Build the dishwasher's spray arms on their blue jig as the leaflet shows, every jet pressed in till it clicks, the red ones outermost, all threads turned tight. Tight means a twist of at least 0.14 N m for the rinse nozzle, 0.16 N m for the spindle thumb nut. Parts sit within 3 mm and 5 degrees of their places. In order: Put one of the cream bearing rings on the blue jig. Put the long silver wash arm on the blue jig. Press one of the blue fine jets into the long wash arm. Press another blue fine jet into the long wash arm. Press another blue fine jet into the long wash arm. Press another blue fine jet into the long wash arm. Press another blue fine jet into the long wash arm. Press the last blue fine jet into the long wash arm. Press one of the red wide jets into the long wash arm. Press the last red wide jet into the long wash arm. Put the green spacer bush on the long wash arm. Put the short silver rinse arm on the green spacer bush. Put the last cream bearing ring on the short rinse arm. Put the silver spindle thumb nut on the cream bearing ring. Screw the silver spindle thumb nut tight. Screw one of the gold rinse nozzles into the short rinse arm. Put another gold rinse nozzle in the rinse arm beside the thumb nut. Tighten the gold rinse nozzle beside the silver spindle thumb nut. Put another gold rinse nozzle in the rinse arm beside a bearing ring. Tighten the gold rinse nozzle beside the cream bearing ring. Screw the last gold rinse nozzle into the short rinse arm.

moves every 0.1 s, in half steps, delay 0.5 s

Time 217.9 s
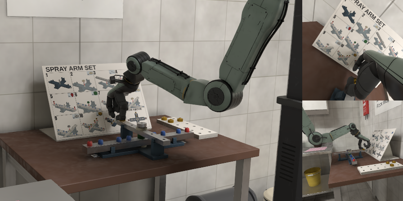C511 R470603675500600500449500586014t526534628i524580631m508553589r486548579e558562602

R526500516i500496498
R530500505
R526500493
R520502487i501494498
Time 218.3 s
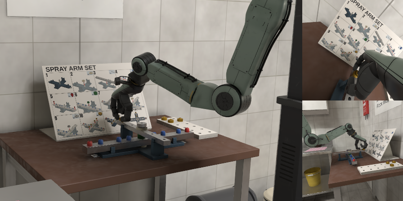C511 R474602668500600500448499586015t524534628i523582632m508553589r486548579e563565597

R512504489i501493498
Ri501492498
Ri501492498
R498502492i501492498
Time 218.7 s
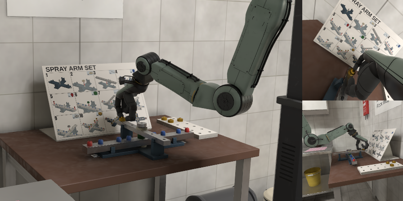C511 R479602672500600500449500586017t523533628i522584631m508553589r486548579e564565598

R495502498i501492498
R475502529
R457502556
R468500537i500499499
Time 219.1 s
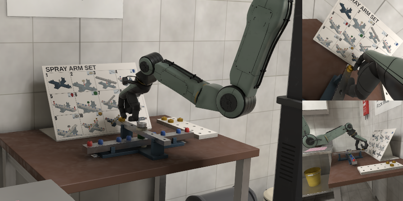C511 R481602671500600500449500586016t523532628i523582631m508553589r486548579e567566596

R488500502i499504501
R488498486t504503499i499505502
R481498481t505502499
R474500484t507502499
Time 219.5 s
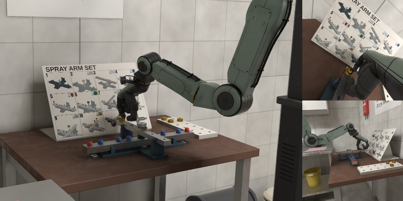C511 R478602675500600500449500586012t523533628i524575629m508553589r486548579e564565598

R469500492i500501500
R467500506t508503497
R473502510
R506502477t502505497
